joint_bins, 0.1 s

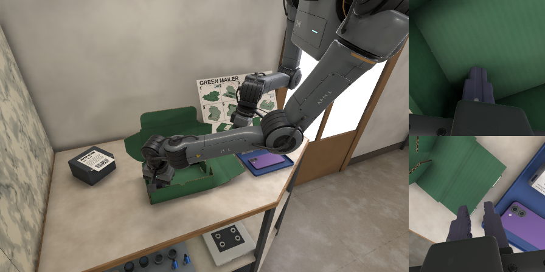R joints -10 11 -45 117 -29 -96 98, 246 -1 931, 13 4 -99, -40 -91 -9, 20. L joints 18 -5 1 60 -18 -77 -85, 525 146 817, 3 -16 -99, -97 23 -6, 0. Torso joints 588. Base. Camera 379 740 1449, 0 -83 -56, -100 -1 3

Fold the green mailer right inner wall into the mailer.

128 132 124 128 134 130 141 55 128 128 128 128 128 128 128 0 128 128 128 128
